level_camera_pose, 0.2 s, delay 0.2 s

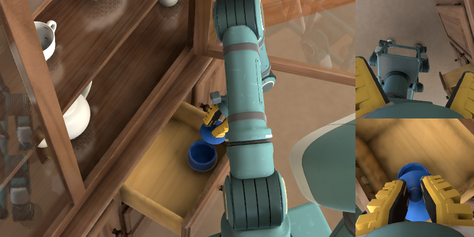R 119 1414 790, -55 77 -33, -51 0 86, 15. L -173 1162 198, 0 100 0, -33 0 94, 87. Camera 2094, 1 87 50, 100 -1 0
R530854447445577467449500586015 L457791300500600500467500594087

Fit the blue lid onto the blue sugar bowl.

R526856444445577467449500586007 L457791299500600500467500594087
